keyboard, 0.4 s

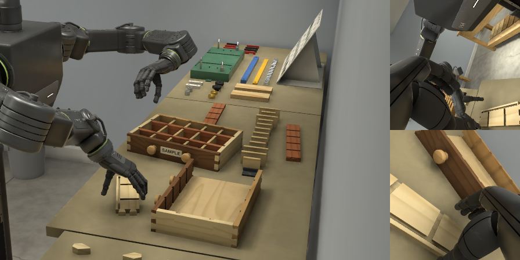R -150 680 1251, 0 100 0, 100 0 5, 81, tips 12 -9 104, 17 88 105, 3 88 105, -11 89 102, -24 86 87. L -110 512 1495, -5 84 -53, 75 39 53, 44, tips 13 -11 105, 18 -68 105, 3 -68 105, -11 -68 102, -23 -70 92. Base. Camera 720, 2 38 93, 100 -4 0

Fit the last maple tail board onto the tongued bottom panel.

R> d7 f16 s1 q3 x8 thumb 0 6 1 index -1 -4 1 middle 0 -5 0 ring 0 -4 0 little 1 -4 2
